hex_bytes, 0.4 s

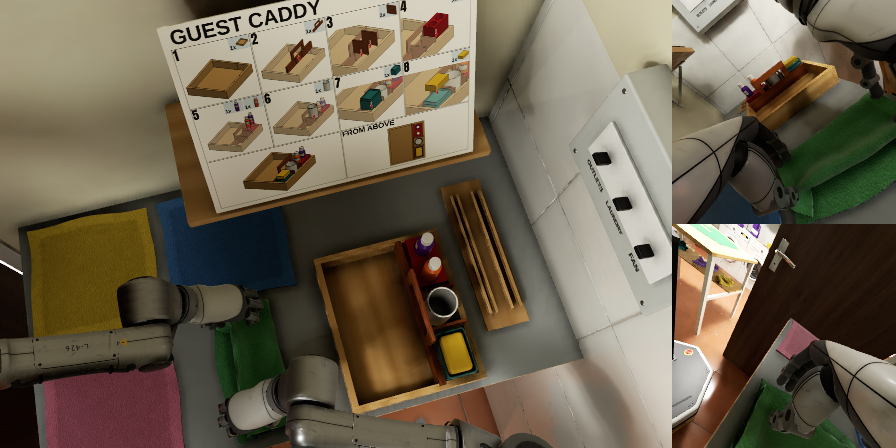R -137 1172 45, -3 100 -1, -97 -3 -26, 36, tips 14 25 134, 25 77 136, 6 77 135, -11 77 132. L -185 1172 226, 2 100 0, -97 2 -25, 36, tips 14 -25 134, 25 -77 135, 7 -76 136, -11 -77 131. Base. Camera 2083, 1 94 34, 100 -1 0

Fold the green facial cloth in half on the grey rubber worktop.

80E7567D3800800800A7F80080080080080080080080080080080080080A74D7DE800800800A8A800800800800800800800800800800800800800800800
